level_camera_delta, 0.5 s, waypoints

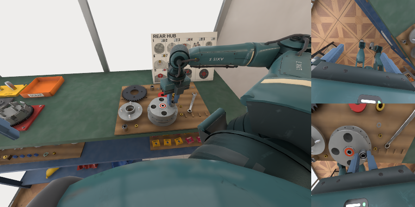R 78 379 373, 0 100 0, 93 0 36, 23. L -353 223 86, 0 100 0, 79 0 62, 110. Base. Head -38 47. Camera 484, 0 73 69, 100 0 0

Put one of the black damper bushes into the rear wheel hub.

R500513500500500501477 B500500500 E501500
